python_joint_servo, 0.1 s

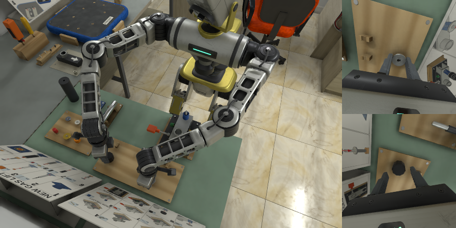R joints 90 31 -108 68 -83 74 -86, 552 -211 822, 0 0 -100, -85 -53 0, 60. L joints 81 -3 -100 40 -89 77 -42, 556 3 791, -1 0 -100, 100 7 -1, 35. Torso joints 359. Base. Camera 766 188 1665, -51 -25 -83, -45 89 1
right.servo_j([1.577, 0.538, -1.879, 1.185, -1.448, 1.289, -1.502])
right.gripper.move(0.060)
left.servo_j([1.413, -0.061, -1.742, 0.699, -1.546, 1.351, -0.728])
left.gripper.move(0.035)
torso.move(0.359)
base.move(0.000, 0.000, 0.000)

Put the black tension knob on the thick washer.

right.servo_j([1.577, 0.538, -1.879, 1.187, -1.448, 1.289, -1.501])
left.servo_j([1.475, 0.000, -1.727, 0.841, -1.534, 1.394, -0.652])
left.gripper.move(0.000)
base.move(0.000, 0.000, 0.001)
